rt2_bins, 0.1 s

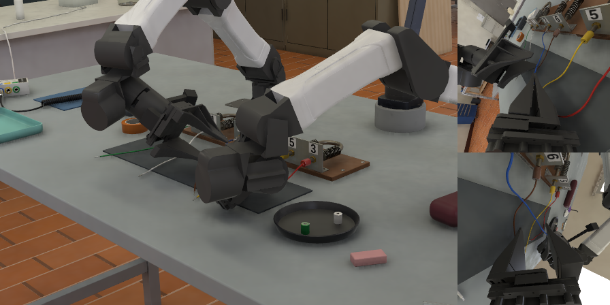R 418 -113 865, -23 80 -55, -36 45 82, 44. L 442 -43 879, -36 -89 -29, -37 42 -83, 1. Camera 1302 758 1293, -68 -65 -33, -68 73 -4

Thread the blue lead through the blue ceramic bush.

0 129 131 126 140 129 132 104 128 128 128 127 128 128 255
